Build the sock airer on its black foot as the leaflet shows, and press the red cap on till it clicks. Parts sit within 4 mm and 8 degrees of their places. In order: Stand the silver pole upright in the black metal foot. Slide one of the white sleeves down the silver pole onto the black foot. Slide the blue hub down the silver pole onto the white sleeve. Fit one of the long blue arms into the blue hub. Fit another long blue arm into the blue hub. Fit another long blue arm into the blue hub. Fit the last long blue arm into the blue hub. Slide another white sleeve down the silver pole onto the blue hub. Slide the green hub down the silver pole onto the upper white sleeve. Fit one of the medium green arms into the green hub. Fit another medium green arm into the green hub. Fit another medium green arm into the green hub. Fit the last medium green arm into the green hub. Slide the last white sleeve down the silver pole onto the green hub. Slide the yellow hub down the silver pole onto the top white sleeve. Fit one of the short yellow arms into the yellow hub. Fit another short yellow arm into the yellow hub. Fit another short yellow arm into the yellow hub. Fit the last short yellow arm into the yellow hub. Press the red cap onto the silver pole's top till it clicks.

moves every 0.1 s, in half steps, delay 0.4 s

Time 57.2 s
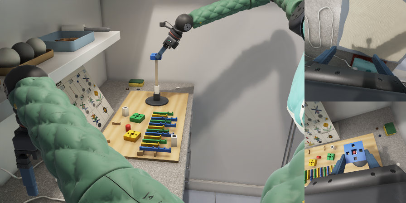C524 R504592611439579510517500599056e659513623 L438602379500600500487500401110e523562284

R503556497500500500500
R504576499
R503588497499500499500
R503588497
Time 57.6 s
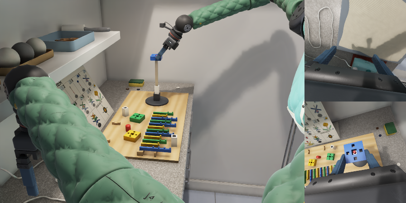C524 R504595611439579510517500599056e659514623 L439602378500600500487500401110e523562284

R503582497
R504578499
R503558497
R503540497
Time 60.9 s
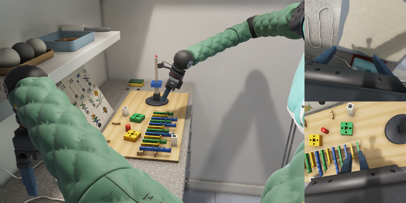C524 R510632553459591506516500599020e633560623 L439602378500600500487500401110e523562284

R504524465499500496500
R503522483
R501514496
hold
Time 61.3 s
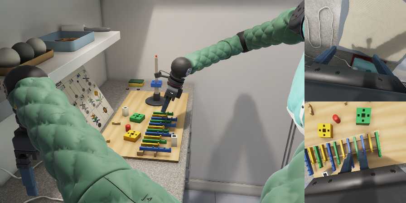C524 R509636534465594505516500599020e621577617 L438602378500600500487500401110e523562284

hold
hold
R501498499
hold
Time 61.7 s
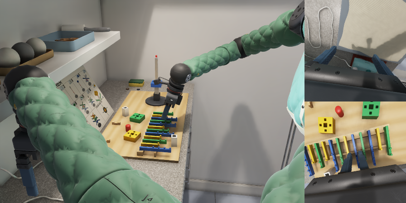C524 R510642529467594505516500599020e618582615 L439602378500600500487500401110e523562284

R503498500
R503498500
hold
hold
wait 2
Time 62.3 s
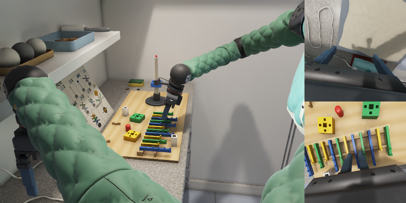C524 R510642530467594505516501599020e619582615 L438602378500600500487500401110e523562284

hold
R496510499501500501500
R490524499
R489532500501500501500
R487530502
R492528500
R494520500501500501480
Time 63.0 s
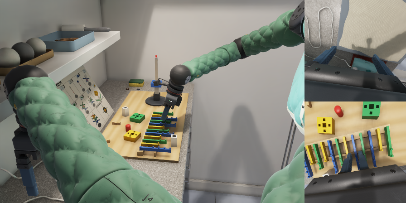C524 R509644530467594505516500599020e618583614 L439602378500600500487500401110e523562284

R497510500
R501500499
hold
hold
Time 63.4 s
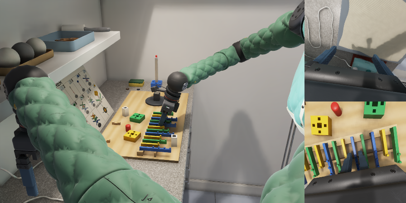C524 R506651530466594506516500599020e617587613 L438602378500600500487500401110e523562284

hold
R501494499
R501482499
R501468501
R504450507
R506438517
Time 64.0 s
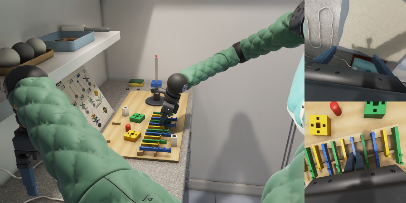C524 R506652530466594506516499599007e617588612 L439602378500600500487500401110e523562284

R509436534
R514442552e522444524
R518450570e534430528
R520452586
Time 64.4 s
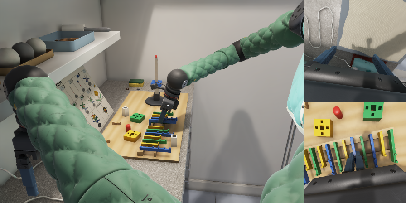C524 R506645531466594506516499599007e617585613 L438602378500600500487500401110e523562284

R523452603
R526452611
R527452616
R526454614
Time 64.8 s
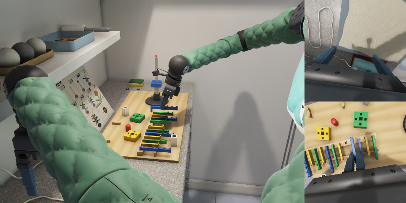C524 R508634542466594506516499599007e624571619 L439602378500600500487500401110e523562284

R526456614
R525458613
R520472597
R514488578
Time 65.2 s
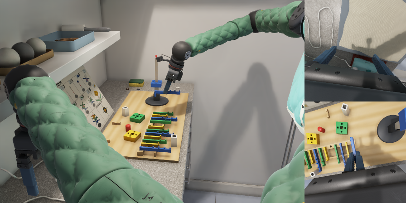C524 R513624566466594506516500599007e639548625 L439602379500600500487500401110e523562284

R509502559
R506510545
R503514525
R500514508
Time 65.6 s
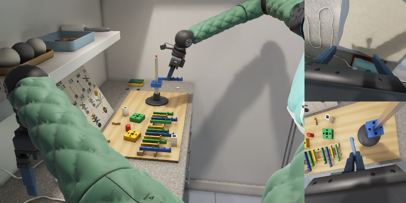C524 R518616589466594506516500599007e651527625 L439602378500600500487500401110e523562284

R499508499
hold
hold
hold
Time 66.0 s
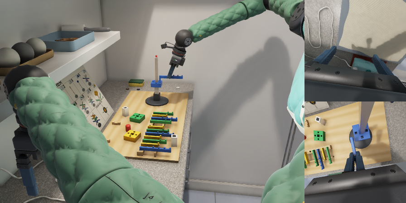C524 R519618600466594506516500599007e654523625 L438602379500600500487500401110e523562284

hold
hold
R503496497
hold
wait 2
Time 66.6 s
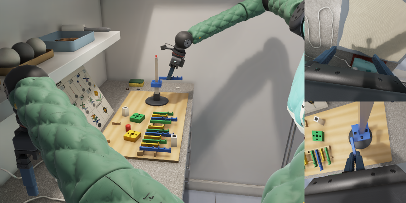C524 R518620600466594506516499599007e653524625 L439602378500600500487500401110e523562284

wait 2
R503496500
R503496506
R503496508
R503496508
R503498508
R504498510
R504496510
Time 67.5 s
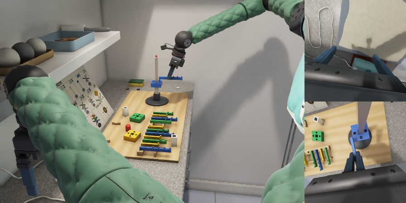C524 R518620601466594506516499599007e653524625 L439602378500600500487500401110e523562284

R503496508
R503496508
R502496510
R503496511
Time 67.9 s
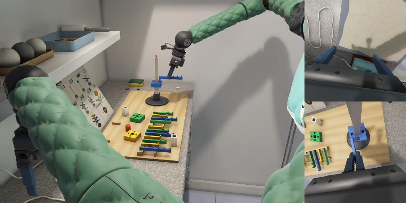C524 R518620604466594506516499599007e654523625 L439602378500600500487500401110e523562284

R503496508
R503498508
R503502506
R504506501
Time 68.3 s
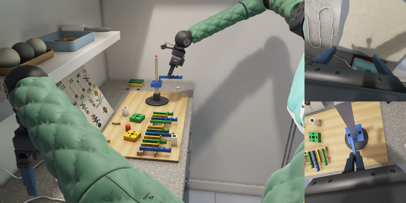C524 R518620606466594506516500599007e654522625 L439602378500600500487500401110e523562284

R503508497
R501508499
R501506499500502500500
R503506497
